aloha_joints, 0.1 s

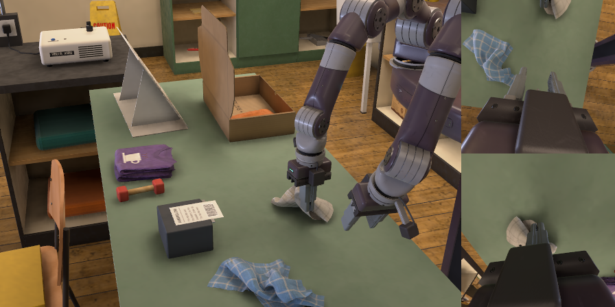R joints -31 54 30 64 1 32 -68, 459 57 60, 0 1 -100, 99 14 0, 2. L joints 30 38 27 84 38 50 -151, 443 289 163, 6 -50 -86, -100 0 -7, 46. Torso joints 811. Base. Camera 924 1137 815, -22 -86 -47, -97 25 -1
[0.521, 0.668, 0.474, 1.473, 0.658, 0.866, -2.634, 0.49, -0.547, 0.934, 0.517, 1.119, 0.017, 0.563, -1.180, 0.03, 0.811, 0.000, 0.000, 0.000]

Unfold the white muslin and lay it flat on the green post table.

[0.511, 0.624, 0.491, 1.511, 0.689, 0.855, -2.658, 0.49, -0.513, 0.834, 0.543, 1.195, 0.096, 0.550, -1.247, 0.06, 0.811, 0.000, 0.000, 0.000]
